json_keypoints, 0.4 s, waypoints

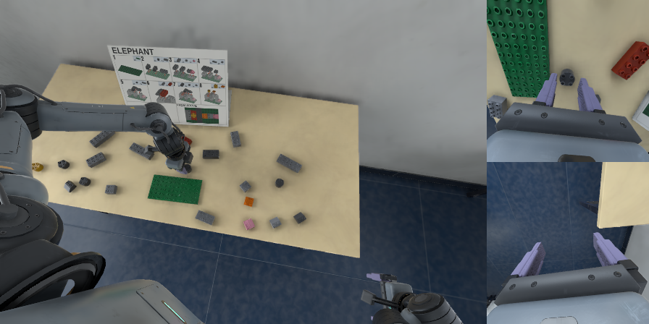R 329 -330 137, 0 0 -100, 84 54 0, 94. L 315 394 44, 0 0 -100, 92 40 0, 42. Base. Camera 205 34 862, 29 22 -93, 60 -80 0
{"right": {"points": [329.3, -330.4, 257.2, 281.5, -360.8, 137.0, 377.4, -299.1, 137.4]}, "left": {"points": [315.4, 394.1, 163.9, 343.7, 406.2, 43.9, 287.1, 381.7, 43.9]}, "base": [0.0, 0.0, 0.000]}

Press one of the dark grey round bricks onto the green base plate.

{"right": {"points": [329.3, -330.5, 257.1, 281.5, -360.9, 136.9, 377.3, -299.2, 137.3]}, "left": {"points": [313.7, 393.7, 144.1, 341.1, 407.8, 24.1, 286.4, 379.2, 24.1]}, "base": [-0.1, -0.1, 0.000]}
